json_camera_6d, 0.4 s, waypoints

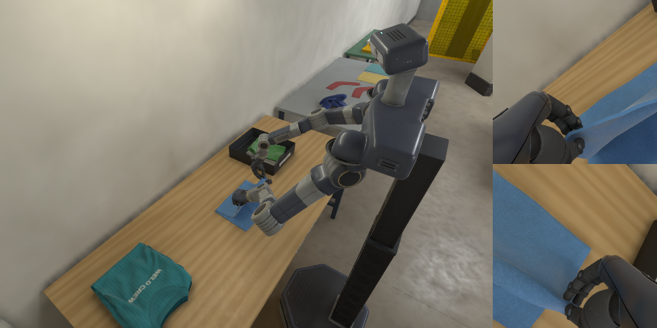R 91 74 1579, 42 84 34, -72 8 69, 1, tips 14 40 123, 24 55 125, 6 56 125, -10 43 56, -22 42 51. L -33 206 1416, -15 69 71, 81 49 -31, 0, tips 15 -42 122, 23 -57 125, 6 -55 124, -10 -43 56, -22 -42 51. Base. Camera 1987, 0 -77 -64
{"right": {"position": [0.091, 0.074, 1.579], "rotation": [-0.560, 0.531, -0.635, -0.715, 0.077, 0.695], "gripper": 0.001, "thumb": [0.014, 0.040, 0.123], "index": [0.024, 0.055, 0.125], "middle": [0.006, 0.056, 0.125], "ring": [-0.010, 0.043, 0.056], "little": [-0.022, 0.042, 0.051]}, "left": {"position": [-0.033, 0.206, 1.416], "rotation": [0.561, -0.533, 0.633, 0.815, 0.491, -0.308], "gripper": 0.000, "thumb": [0.015, -0.042, 0.122], "index": [0.023, -0.057, 0.125], "middle": [0.006, -0.055, 0.124], "ring": [-0.010, -0.043, 0.056], "little": [-0.022, -0.042, 0.051]}, "base": [0.000, 0.000, 0.000]}

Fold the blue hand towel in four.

{"right": {"position": [0.091, 0.073, 1.578], "rotation": [-0.560, 0.532, -0.635, -0.715, 0.077, 0.695], "gripper": 0.000, "thumb": [0.017, 0.057, 0.116], "index": [0.022, 0.046, 0.121], "middle": [0.006, 0.048, 0.121], "ring": [-0.010, 0.043, 0.056], "little": [-0.021, 0.042, 0.051]}, "left": {"position": [-0.033, 0.206, 1.416], "rotation": [0.561, -0.534, 0.633, 0.815, 0.491, -0.308], "gripper": 0.000, "thumb": [0.017, -0.053, 0.118], "index": [0.022, -0.051, 0.122], "middle": [0.006, -0.049, 0.122], "ring": [-0.010, -0.044, 0.056], "little": [-0.021, -0.041, 0.051]}, "base": [0.000, 0.000, 0.000]}
